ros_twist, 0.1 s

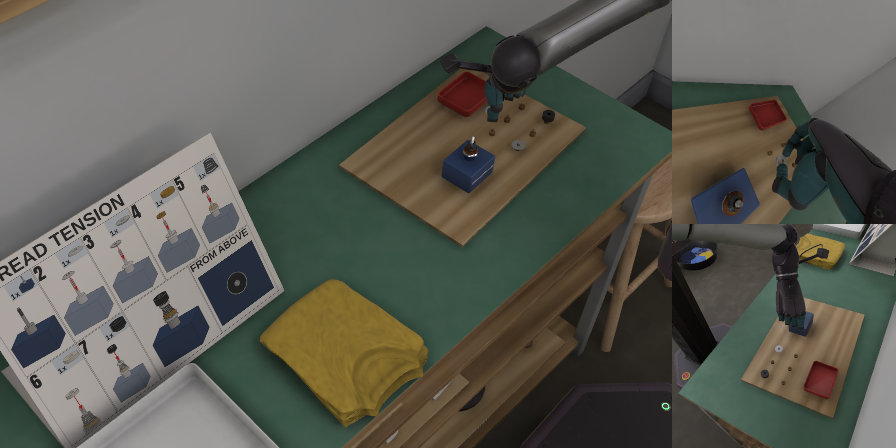R 561 -52 113, 0 0 -100, 57 -82 0, 5, tips 17 32 107, 18 59 109, 6 45 63, -10 41 57, -22 41 52. Base. Camera -57 991 1186, 45 -46 -76, -72 -69 0

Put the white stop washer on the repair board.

twist: {linear: {x: 0.041, y: -0.209, z: -0.112}, angular: {x: 0.00, y: 0.00, z: 0.00}}
gripper: {position: 0.000}
thumb: {thumb_x: 0.000, thumb_y: 0.000, thumb_z: 0.000}
index: {index_x: 0.000, index_y: 0.000, index_z: 0.000}
middle: {middle_x: 0.000, middle_y: 0.000, middle_z: 0.000}
ring: {ring_x: 0.000, ring_y: 0.000, ring_z: 0.000}
little: {little_x: 0.000, little_y: 0.000, little_z: 0.000}
cmd_vel: {linear: {x: 0.000, y: 0.000}, angular: {z: 0.00}}
